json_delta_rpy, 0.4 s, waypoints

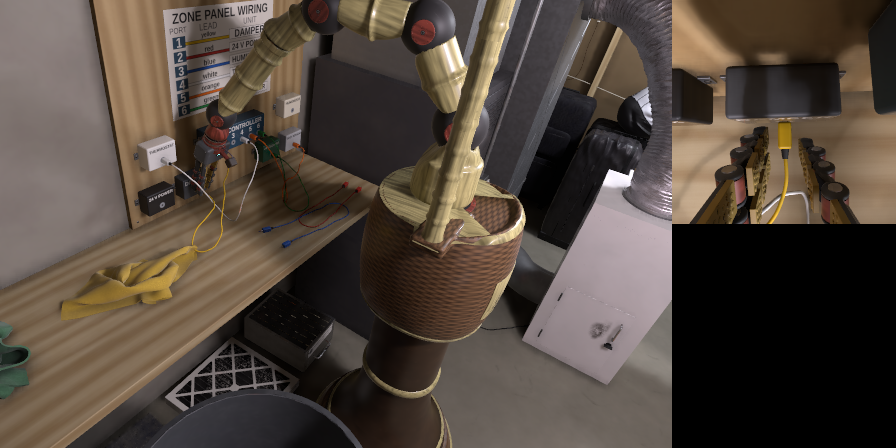R 729 158 966, 32 0 -95, -1 -100 -1, 28. Base. Camera -228 1006 1738, 39 -72 -58, -83 -55 12

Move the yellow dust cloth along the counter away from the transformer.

{"arm": {"position": {"x": -35.3, "y": 3.2, "z": 77.9}, "rotation": {"roll": 0.0, "pitch": 0.3, "yaw": 1.1}}}
